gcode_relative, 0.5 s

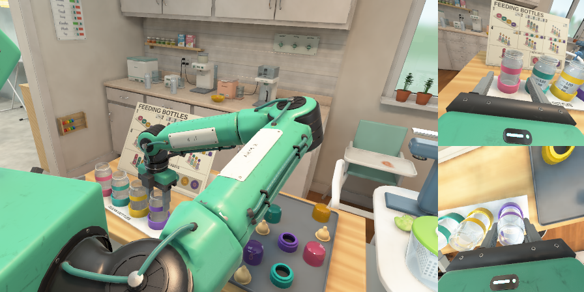R 499 -83 86, 0 0 -100, -41 -91 0, 55. L 556 188 72, 91 -40 -9, -41 -91 -1, 76. Base. Camera -109 -344 585, 90 13 -42, 17 -98 6

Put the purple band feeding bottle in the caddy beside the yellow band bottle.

T1 G91 G1 X-0.1 Y0.3 Z-4.2 A0.0 B0.0 C0.0 S71.7
